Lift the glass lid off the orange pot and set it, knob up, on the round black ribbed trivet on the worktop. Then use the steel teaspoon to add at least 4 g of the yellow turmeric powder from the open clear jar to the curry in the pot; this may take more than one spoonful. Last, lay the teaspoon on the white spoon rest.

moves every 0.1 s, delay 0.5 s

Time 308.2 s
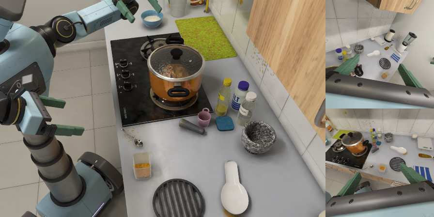C548 R441636369566565539557491418110e370651304 L487617455558547434431486429110e461650536

hold
L502503502
L505507505501499500500
L511514510502498501500
L517522516502498502500
L522529522502497503500
L526534525503496503500e492538494
L527536527504496502500e481531505
L527536528505496502500e480528505
L525537528505495503500e480525504
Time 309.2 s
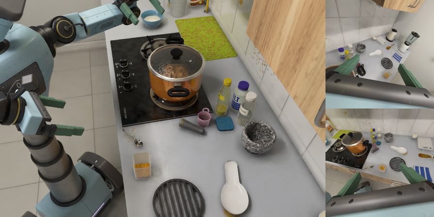C548 R441636369566565539557491418110e370651304 L491622459559549436432486428110e463660532

L522538528505495503500e480524502
L516540529505494504500e477522505
L510541531506493504494e475520506
L505542532507492505500e474518506
L500541532508492505484e470512510
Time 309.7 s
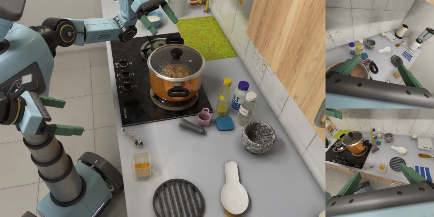C548 R441636369566565539557491418110e370651304 L506641472560556443438488422110e456678531

L496537531509491506500e472509510
L492531529509491506496e476507508
L492523522507493505500e481504507
L494515515505495503500
L496508508503497502500
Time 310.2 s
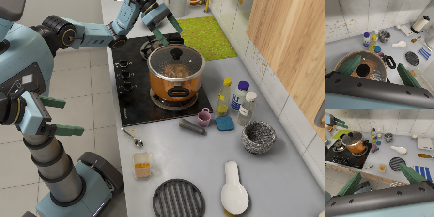C548 R441636369565565539557491418110e370651304 L511663489562566458449493414094e442688535

L498503503
hold
hold
L503504499500500500497
L507509497
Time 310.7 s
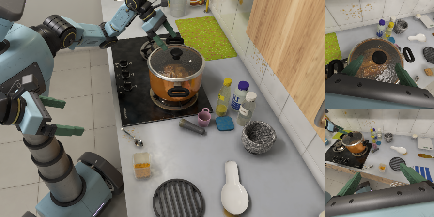C548 R441636369565565539557491418110e370651304 L508674499561574473459500409090e433690538

L511515494499500500494
L514519493499500500488
L516522492
L516522493500501500497
L512517494
L508510496
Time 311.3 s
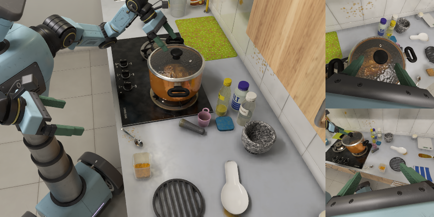C548 R441636369566565539557491418110e370651304 L510677498561575473460500409081e433691537

L504504498
hold
hold
L500500500500500500460
L500500500500500500460
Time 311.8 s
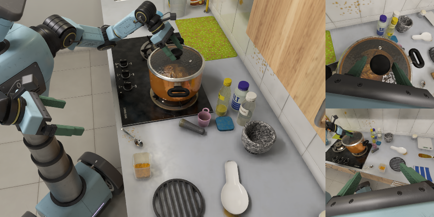C548 R441636369565565539557491418110e370651304 L518687494560575472459499409072e433693536

L500500500500500500460
L500500500500500500460
L500500500500500500490
L500500500500500500490
L500500500500500500490
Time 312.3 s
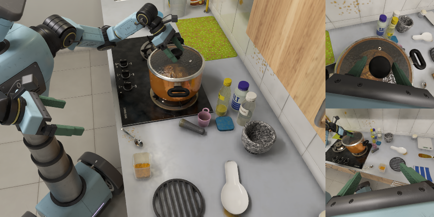C548 R441636369565565539557491418110e370651304 L518688494560575472459499409057e433693536

hold
hold
hold
hold
R500499500
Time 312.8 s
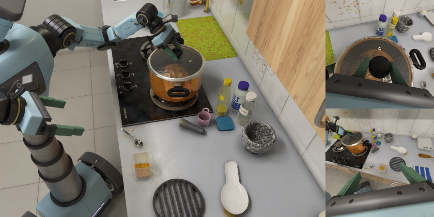C548 R441636369565565539557491418110e370651304 L518688494560575472459499409053e433693536

R500495500e500495500 L500495500e500495500
R500487500e500487500 L500487500e500487500
R500479500e500480500 L500477500e501479501
R499475500e501476500 L499472500e503476501
R499476500e501477500 L499472501e503477501
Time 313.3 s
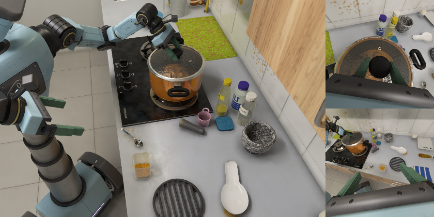C548 R441636369565565539557491418110e370651304 L518688494560575472459499409053e433693536

R500479500e501480500 L499476500e501479500
R500481499e500481500 L499478500e500479500
R499480499e499480500 L499478500e500479500
R499479499e499479500 L500478500e500479500
R500482500e499481500 L500481500e499480499
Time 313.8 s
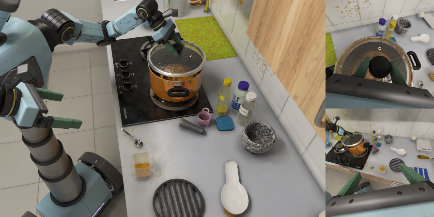C548 R441626369566565539557491418110e370640304 L518678494560575472459499409053e434683536

R500489500e498487499 L499487500e497485499
hold
hold
hold
hold
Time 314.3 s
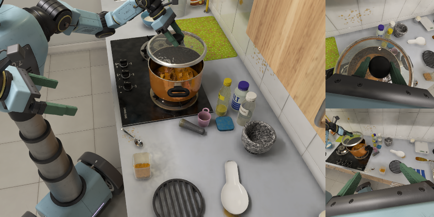C548 R441615369565565539557491418110e370630305 L518667494560575472459499409053e433672536

hold
L501499493
L502500484500502500500
L505502470500504500500
L507503459499506500500
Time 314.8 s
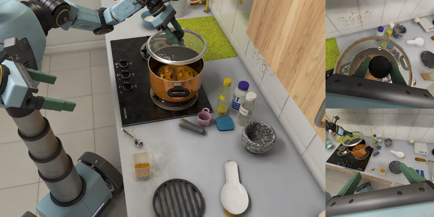C548 R441614369565565539557491418110e370628304 L518665494560575472459499409053e433671536

L508504451500507500500
L508505447500508500500
L509506445500508500500
L509506445499508500500e531491484
L509505444499508499500e531497476
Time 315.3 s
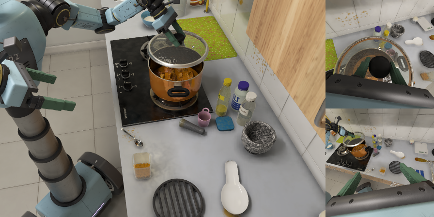C548 R441613369565565539557491418110e370628304 L520667485559575470455499410053e438668535

L508505444499508500500e530503470
L507506444500508500500e528507464
L506507444500508500500
L503509444499508500500
L500512445499508500500
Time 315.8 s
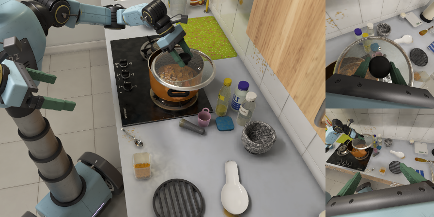C548 R441613369566565539557491418110e370628304 L524670457554575462444498418053e453663528

L496514445499509499500
L494515445499509499500
L493516445500509500500
L493516445500509500500
L493516445499509500500
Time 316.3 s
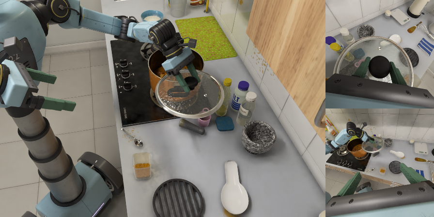C548 R441613369565565539557491418110e370628304 L526675427547575455432498426053e465668507

L492516446499509500500
L492516446500509500500
L493516445500509500500e499503455
L493516445499509500500
L492518446499509500500
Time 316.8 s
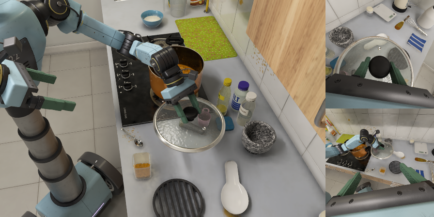C548 R441613369565565539557491418110e370628304 L523684398540575448421499438053e468673486

L492521453500508500500
L491527460500507500500
L491536471499505500500
L490544480499504500500
L491545488500503500500
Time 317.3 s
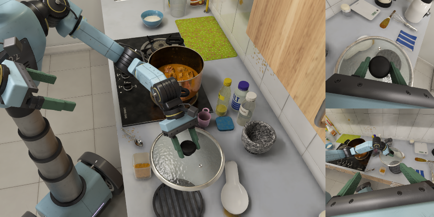C548 R441614368565565539557491418110e370628304 L519694370531575441412498452053e467673464

L492541492500502500500
L494534496
L495527498
L496520499
L497517501
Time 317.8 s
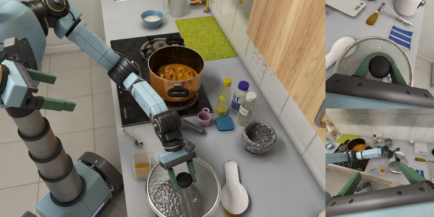C548 R441613368565565539557491418110e370628304 L515713353525575438408498461053e462674451

L498511501
L499506501
L499505501
hold
hold
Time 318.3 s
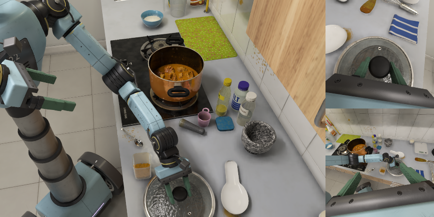C548 R441613369565565539557491418110e370628304 L513730352524575438408498461053e458676447

L499502501501500500525
L499498502
L498491504
L497483506
L495473510e502505519
L495465513500500500460e503505522
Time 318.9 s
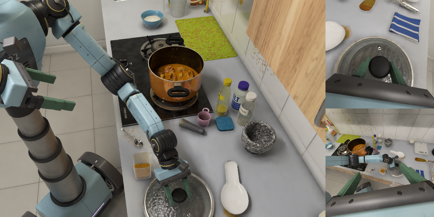C548 R441613369566565539557491418110e370628304 L513731352525574438408498461053e458676447

L496468512500500500460
L497479508500500501460
L498489504500500501471
hold
hold
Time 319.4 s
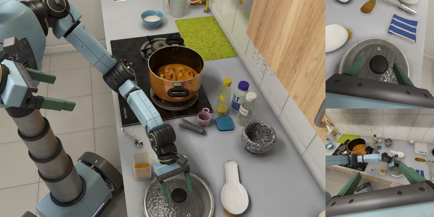C548 R441613369566565539557491418110e370628304 L511722355525575438408499462078e459678455

hold
hold
hold
L500500499500501500500
L498498498499502499500
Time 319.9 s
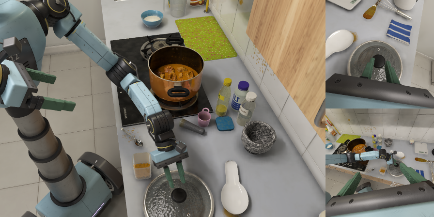C548 R441613369565565539557491418110e370628304 L510714359524575438408498461031e461678459

L496495495497503498500
L492492492494506498500e502500506
L488489490492508498500e504499510
L485485489490510497500e505499512
L480481487487512496500e504499514
L475478487485513496500e505498517
L470476489484514497500e505498519
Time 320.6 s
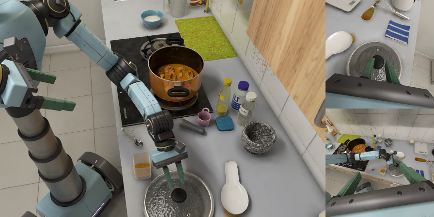C548 R441613369565565539557491418110e370628304 L509713357523572435406499465031e461678460

L467474492482513497500e505497521
L465473496481512498500e505496523
L464473501480510500500e505496525
L464474506480508501500e505495526
L467475512481505503500e505493528
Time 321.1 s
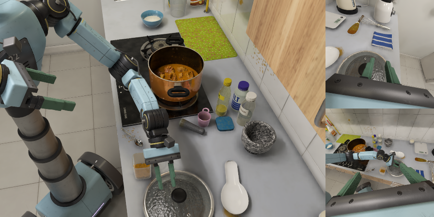C548 R441613369566565539557491418110e370628304 L498703351511555417401498485031e464678468

L472479517483501505500e504492529
L478485522486496506500e503492529
L484491526490492508500e501492529
L490499530494489510500e499491529
L496510534499486511500e498491529
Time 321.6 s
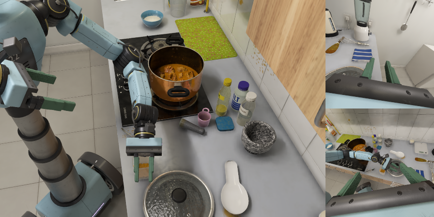C548 R441613369565565539557491418110e370628304 L479689352495522403400497505031e467675481

R500500500 L499520538504484511500e498490529
L500531543510482510500e498488528
L500538548515482510500e497487526
L498543552519483510500e497486525
L494545556522485510500e497486523
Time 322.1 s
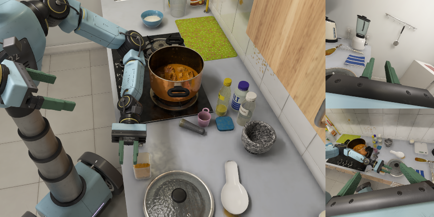C548 R441613369566565539557491418110e370628304 L471685366506504400402483493031e468669497

L489545559525487509500e496486522
L484542560526489509500
L481536559525491508500
L479531556524494508500
L479525551522496508500
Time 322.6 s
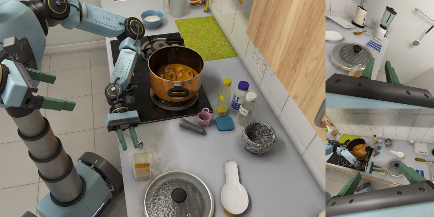C548 R441613369565565539557491418110e370628304 L471704391534532411414473457031e467662511

L480519544519497507500
L483513536516498505500
L487509527512499504500
L491505518507500503500
L496503509503500502500
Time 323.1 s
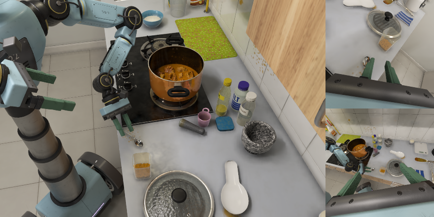C548 R441613369565565539557491418110e370628304 L462724423538572442425487435031e465656521

L499501502
hold
hold
hold
L501506498500500500488
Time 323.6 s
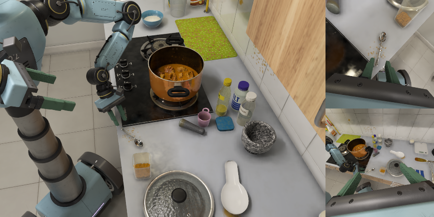C548 R441613369565565539557491418110e370628304 L455730439534586461427497431031e463654524

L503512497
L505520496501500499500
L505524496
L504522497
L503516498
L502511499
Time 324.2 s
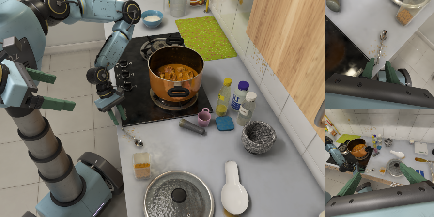C548 R441613369566565539557491418110e370628304 L455732438533586461428497431021e464655523

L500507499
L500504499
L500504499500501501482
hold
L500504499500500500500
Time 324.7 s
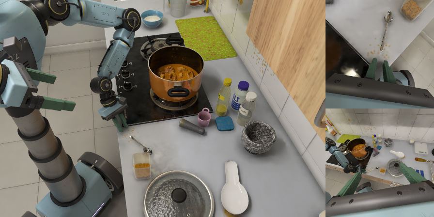C548 R441613369565565539557491418110e370628304 L457742436534586462428498431019e463660519

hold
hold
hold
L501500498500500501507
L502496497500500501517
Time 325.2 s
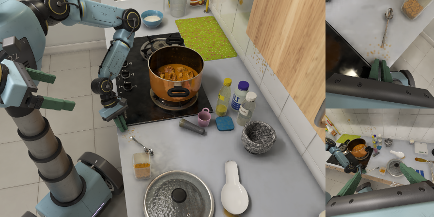C548 R441613369566565539557491418110e370628304 L458742436534586461427498432000e463660519

L506487493
L510478490500500500510
L515475486
L517478484500500500504
L515483485
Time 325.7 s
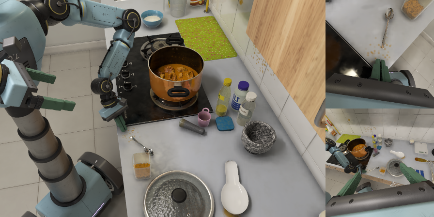C548 R441613369565565539557491418110e370628304 L458742436534586462427498431017e463660519

L510489490
L505495495
hold
hold
hold
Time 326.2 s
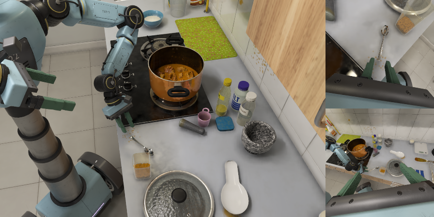C548 R441613369565565539557491418110e370628304 L465731429534586461427498431031e467656517

L501506499500500500497
L502513498500500500496
L504520496
L505524496
L504522497
L503517498
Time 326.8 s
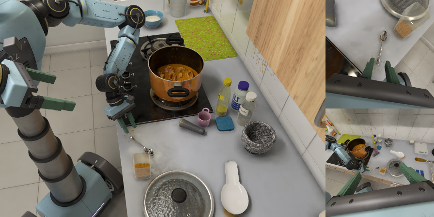C548 R441613369565565539557491418110e370628304 L466729427534586461427498432031e468656515

L501511498
L501507499
hold
L500503500500500500473
hold
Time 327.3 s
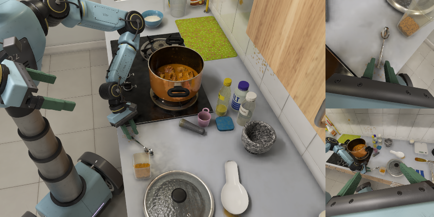C548 R441613369565565539557491418110e370628304 L468740425534586461427498431027e467661512

hold
hold
hold
hold
L501498500e504496498
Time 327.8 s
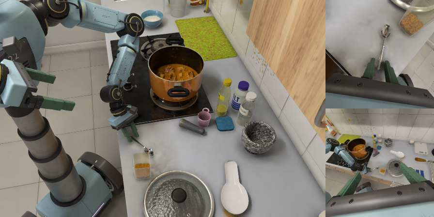C548 R441613369566565539557491418110e370628304 L468742425534586461427498431018e467662511

L501493500e505494499
L502482498500499500500e504493500
L503474496501496500500
L506468491501492501500
L509465486500488501500
L511464481500485501500
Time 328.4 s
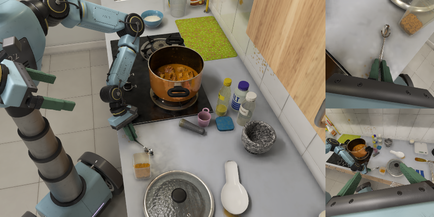C548 R441613369565565539557491418110e370628304 L468741425534586461427498431008e468660511

L512464480501483501500
L510467480501482501500
L508471482501481501500
L503478485501481502500
L499486489501482503500
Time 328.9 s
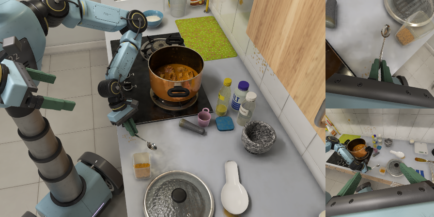C548 R441613369565565539557491418110e370628304 L471726421538587467437498422008e472658506

L494494492501482503500
L491498494501482503500
L489500494501482504500
L490500492501482505500
L492500489500483505500
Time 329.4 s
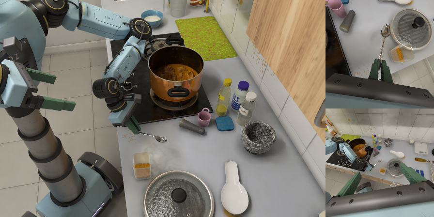C548 R441613369565565539557491418110e370628304 L475711411543589483466498406008e476660490

L494499486499483506500e500501476
L496497482499483506500e503494474
L498496479499483506500e504491473
L498496477498483506500e503491473
L498495477497483507500e503490475
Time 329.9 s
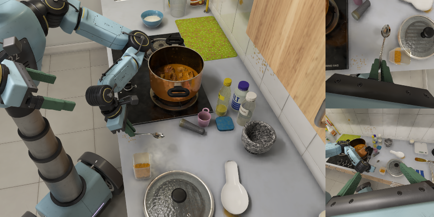C548 R441613369565565539557491418110e370628304 L470710407539592499499499400008e474666478

L499494476497483507500e502489477
L499494475496484507500e501489478
L499494474495484506500e501489480
L499494474495484506500e499493482
L498494473494484507500
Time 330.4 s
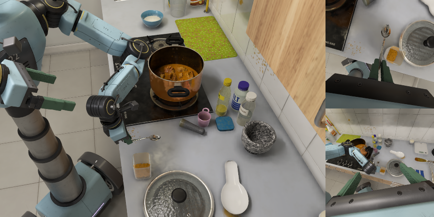C548 R441613369565565539557491418110e370628304 L468708397527596508531499405008e475662464

L498494473494484507500
L499494475494486506500
L499495478495488505500
L499496484497491504500
L499498490498494503500
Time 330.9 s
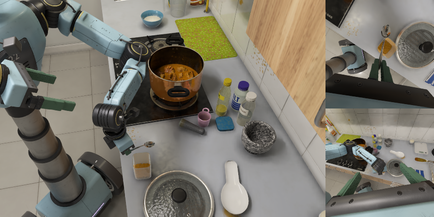C548 R441613369565565539557491418110e370628304 L467705383511599506559499419008e474658453

L500498495498497501500
hold
hold
hold
L501500501497500503500
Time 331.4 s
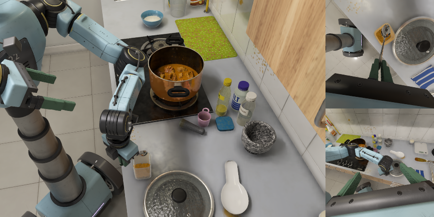C548 R441613369565565539557491418110e370628304 L465702372500600500575500434008e471658446

L502499502493501506500
L503498504490502509500
L503496504487502510500
L503496504486502511500
L504497505486503512500
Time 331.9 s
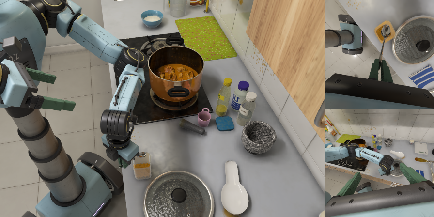C548 R441613369565565539557491418110e370628304 L465702371499600498576500435008e472658448

L505499506486503512500
L505502506486502511500
L505504507486502511500
L506505508486503511500
L507509507486503511500
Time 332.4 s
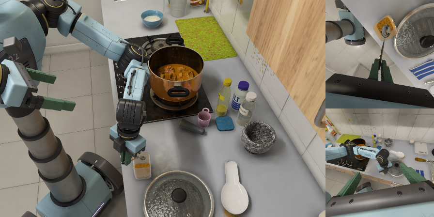C548 R441613369565565539557491418110e370628304 L467700373480595478574500433008e473663461

L506513507486502511500
L506518506487501510500
L506520504490501508500
L503519501494500504500
L501516500497497499500
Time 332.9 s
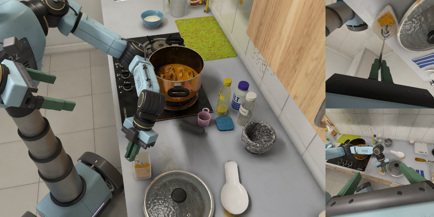C548 R441613369565565539557491418110e370628304 L470701377459580456571498429008e471669473

L501511500499491495500
L502506500499487492500
L502503499499485491500
L501503499499484492500
L499503499500484492500
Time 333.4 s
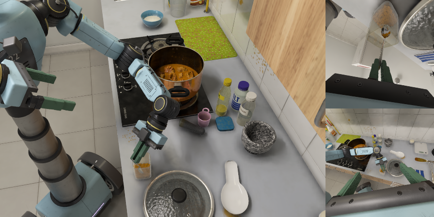C548 R441613369565565539557491418110e370628304 L474710378449565444571495429008e466676477

L498503499501485492500
L498504499505488494500
L499505500508493495500
L500506500512500498500
L500507502514505501500
